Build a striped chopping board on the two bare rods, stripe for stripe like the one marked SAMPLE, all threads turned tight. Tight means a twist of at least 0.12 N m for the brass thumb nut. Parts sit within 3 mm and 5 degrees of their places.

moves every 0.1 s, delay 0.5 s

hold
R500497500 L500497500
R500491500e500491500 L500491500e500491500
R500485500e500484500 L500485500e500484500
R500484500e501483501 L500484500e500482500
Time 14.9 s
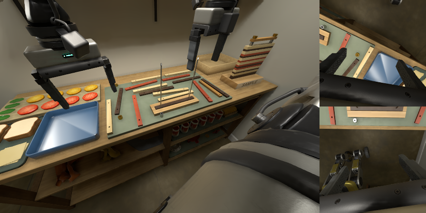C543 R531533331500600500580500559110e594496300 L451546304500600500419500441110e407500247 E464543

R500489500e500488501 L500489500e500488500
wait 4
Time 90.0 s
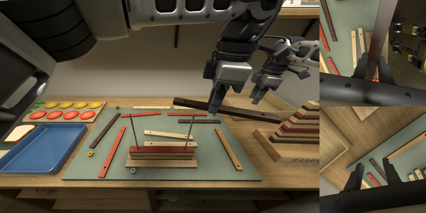C538 R606571350500600500461500408043e606518278 L535546303500600500469500405023e463497290 E500538

hold
hold
B500500504
B500500516
B500500532
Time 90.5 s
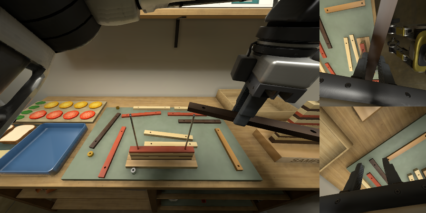C538 R606571350500600500462500407043e606518278 L540541289500600500463500407023e468493285 E500538

R498500501 B500500548
L498500501 B500500559
R498500501 B500500565
B500500566
B500500563
B500500555
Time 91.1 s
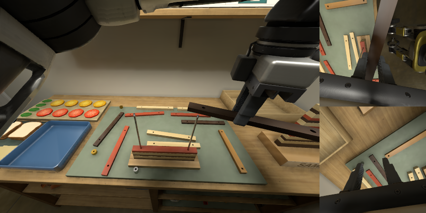C538 R606571350500600500462500408043e606518278 L540541289500600500463500407023e468494285 E500538

B500500542
R501500499 B500500526
R502500499 L501500499 B500500510
R503500498 L502500499
R502500499
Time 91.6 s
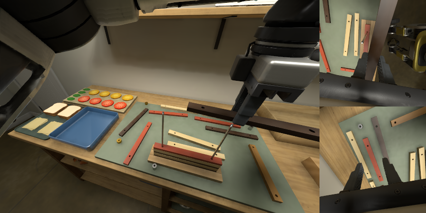C538 R605571350500600500462500407043e606518278 L540541290500600500463500407023e468493285 E500538

hold
hold
hold
hold
L500505500
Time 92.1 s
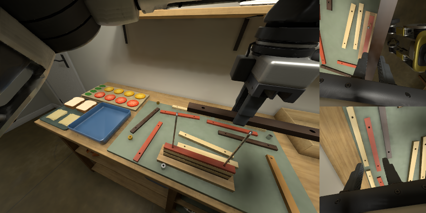C538 R606571350500600500462500408043e606518278 L540541289500600500463500407023e468494285 E500538

L500510500
L500513500
L500512500
hold
L500502500
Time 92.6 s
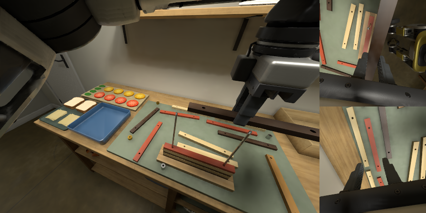C538 R606571350500600500462500408043e606518278 L540541289500600500463500407023e468494285 E500538

L500500500
hold
L499500501
L495500504
L490500509
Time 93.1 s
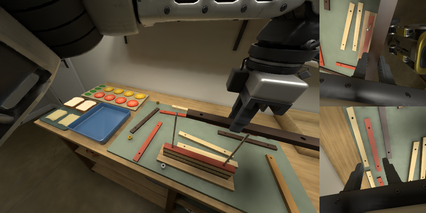C538 R606571350500600500462500407043e606518278 L540547289500600500463500407023e468495287 E500538

L483501515
L478501520
L477501520
L481501517500500501500
L488503511
L495504505
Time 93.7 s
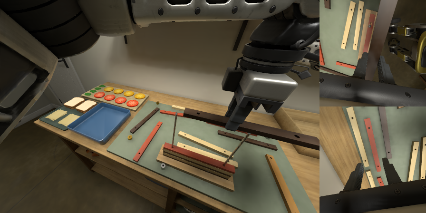C538 R606571350500600500462500407043e606518278 L538547291500600500463500407023e465496288 E500538

L498503502
hold
hold
hold
L500504499
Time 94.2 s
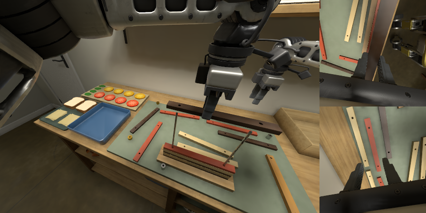C538 R606571350500600500462500408043e607518278 L528548300500600500463500407023e456497291 E500538

L500508499
L500509500
L500508500
L500506500
L500505501
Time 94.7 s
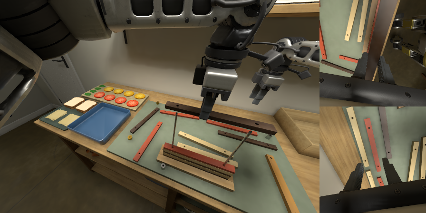C538 R606571350500600500462500408043e606518278 L527549301500600500463500407023e456497292 E500538

L499505502
L498505502
L500503500
L501502498
L502502497
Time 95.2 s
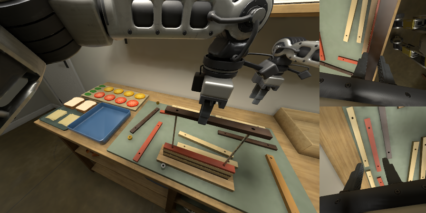C538 R606571350500600500462500408043e606518278 L527553301500600500463500407023e455499293 E500538

L503502497
L501502499
L499501501
hold
hold
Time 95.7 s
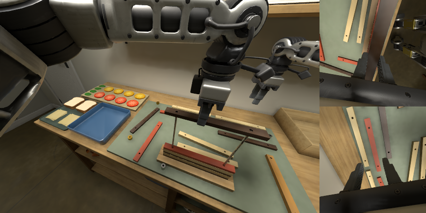C538 R606571350500600500462500407043e607518278 L527555301500600500463500407023e456500293 E500538

L500500500
hold
L500501500
L500507500
L500515500
L500526500
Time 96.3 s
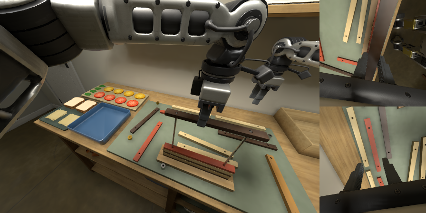C538 R606571350500600500462500408043e606518278 L527555301500600500463500407023e455500293 E500538

L500536500
L500543500
L500546500e503517506
L500547500
L500545500
L500541500
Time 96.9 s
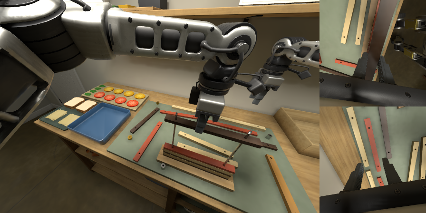C538 R606571350500600500462500408043e606518278 L527564301500600500463500407023e455503295 E500538

L500535500
L500525500
L500515500500500500517
L500507500
hold
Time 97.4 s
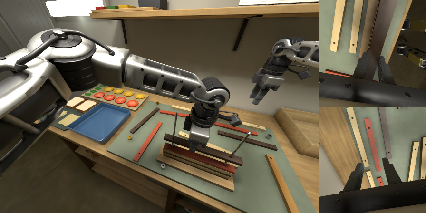C538 R606571350500600500462500407043e606518278 L527592301500600500463499407023e458516298 E500538

hold
hold
hold
R500508500 L500491500
R500517500 L500481501
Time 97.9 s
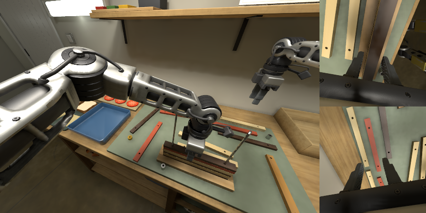C538 R606571350500600500462500408043e607518278 L527599301500600499463499407040e459520299 E500538

R500530500 L502469504501498500500
R500539500 L503459508500496500500
R500544500 L505454516500492500500
R500543500 L504455524500488500500
R500533500 L498460530500485500500
R500521500 L490466533500484500503
R499510501 L476474530500485500500
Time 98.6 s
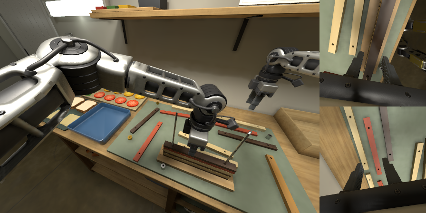C538 R606581350500600500462500408043e607521278 L528589302500600500465500406040e458516299 E500538

L463482525500487500500
L454489520500490500500e461490500
L450494516500491500500
L449497513500492500500
L449500511500493500500
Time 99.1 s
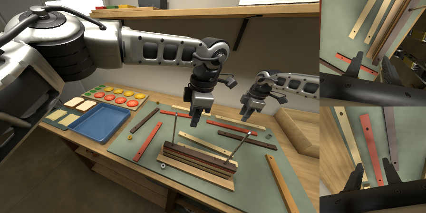C538 R606598350500600500462500408043e607529279 L525567317500600500489500401043e457508296 E500538

L448502511500494500500
L448502511500494501500
L449503511500493501500
L449503512500492500500e465502488
L449504513500492500500e467503487
